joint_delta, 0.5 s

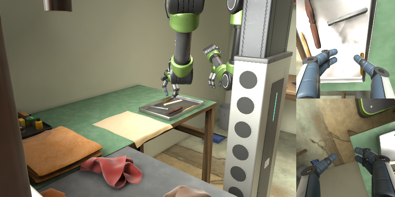R joints 38 -2 117 -36 -93 -124, 344 -506 106, 0 -1 -100, 22 98 -1, 44, tips 0 -31 145, 12 30 147, -12 30 147. L joints -51 29 68 -29 -70 -131, 500 -223 73, -1 1 -100, 100 -10 -1, 39, tips 0 29 145, 12 -28 147, -12 -28 147. Torso joints 619. Base. Camera -468 974 534, 66 -69 -30, -72 -69 -1

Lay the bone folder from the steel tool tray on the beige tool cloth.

R500500501500500500499t500500500i500500499m500500499 L484568370495563525501t500500500i500500500m500500500 B500500500
